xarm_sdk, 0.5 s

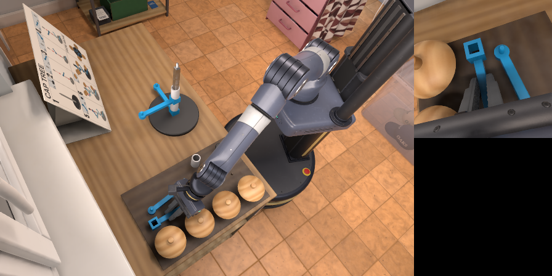R 641 397 26, 54 21 -82, 37 -93 0, 15. Base. Camera 707 644 1005, -21 -45 -87, -97 20 13
arm.set_servo_cartesian([640.7, 396.6, 26.2, 179.7, -35.3, 22.1])
arm.set_gripper_position(114)
base.move(0.0, 0.0, 0.0)

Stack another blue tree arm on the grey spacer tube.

arm.set_servo_cartesian([635.2, 358.8, 87.4, 179.7, -35.3, 11.6])
arm.set_gripper_position(47)
base.move(0.0, 0.1, 0.0)
